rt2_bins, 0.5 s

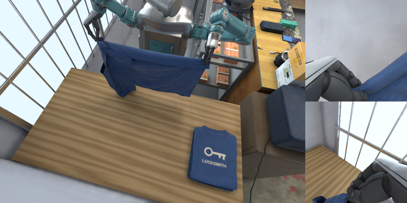R 491 -307 450, 37 25 -90, 18 -96 -19, 0, tips 12 40 125, 22 48 125, 1 51 124. L 489 284 451, 44 1 -90, -90 -1 -44, 2, tips 17 -33 125, 21 -51 126, 7 -50 125. Base. Camera 1117 143 1045, -48 -9 -87, -25 97 4

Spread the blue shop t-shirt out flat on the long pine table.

0 182 131 152 119 76 137 255 128 128 128 128 128 128 128 128 128 184 132 153 127 86 127 255 128 128 128 128 128 128 128 128 128 128 128 128
